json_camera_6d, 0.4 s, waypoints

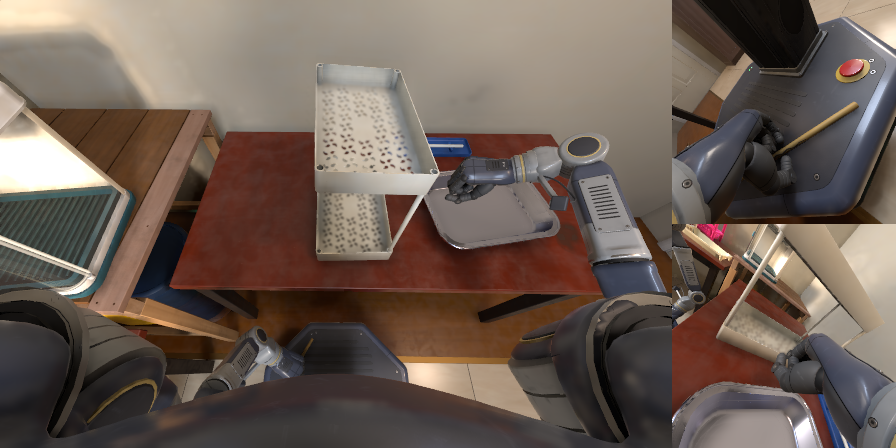R 284 -67 600, -33 42 84, -92 -35 -19, 0, tips 34 65 102, 21 42 63, 6 40 64, -10 37 59, -22 37 54. L -147 501 820, 0 51 86, -85 -45 27, 10, tips 17 -29 107, 18 -65 108, 6 -44 74, -10 -40 66, -21 -39 60. Base. Head 0 59. Camera 1212, 0 -51 -86
{"right": {"position": [0.284, -0.067, 0.600], "rotation": [-0.219, 0.836, -0.504, -0.916, -0.353, -0.187], "gripper": 0.000, "thumb": [0.034, 0.065, 0.102], "index": [0.021, 0.042, 0.063], "middle": [0.006, 0.040, 0.064], "ring": [-0.010, 0.037, 0.059], "little": [-0.022, 0.037, 0.054]}, "left": {"position": [-0.147, 0.501, 0.820], "rotation": [-0.524, 0.732, -0.435, -0.852, -0.449, 0.270], "gripper": 0.010, "thumb": [0.017, -0.029, 0.107], "index": [0.018, -0.065, 0.108], "middle": [0.006, -0.044, 0.074], "ring": [-0.010, -0.040, 0.066], "little": [-0.021, -0.039, 0.060]}, "base": [0.000, 0.000, 0.000], "head": [0.007, 1.030]}

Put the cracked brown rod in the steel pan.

{"right": {"position": [0.284, -0.067, 0.601], "rotation": [-0.219, 0.836, -0.504, -0.916, -0.354, -0.188], "gripper": 0.000, "thumb": [0.034, 0.066, 0.101], "index": [0.021, 0.042, 0.063], "middle": [0.006, 0.040, 0.064], "ring": [-0.010, 0.037, 0.059], "little": [-0.022, 0.038, 0.055]}, "left": {"position": [-0.147, 0.501, 0.820], "rotation": [-0.514, 0.740, -0.434, -0.858, -0.442, 0.264], "gripper": 0.001, "thumb": [0.017, -0.034, 0.107], "index": [0.019, -0.056, 0.108], "middle": [0.006, -0.043, 0.075], "ring": [-0.010, -0.040, 0.067], "little": [-0.021, -0.039, 0.060]}, "base": [0.001, 0.000, 0.001], "head": [0.009, 1.029]}
